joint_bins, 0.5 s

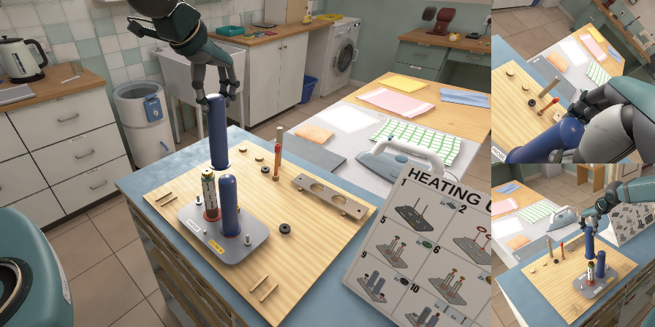R joints -3 -3 117 31 0, 524 36 355, -3 0 -100, 100 5 -3, 34, tips 16 21 124, 25 71 126, 6 71 126. Torso joints 709. Base. Camera 204 -392 592, 55 58 -60, 72 -69 -2

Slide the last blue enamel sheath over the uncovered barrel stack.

123 143 122 140 130 51 128 128 128 128 128 128 128 128 128 128 128 128 128
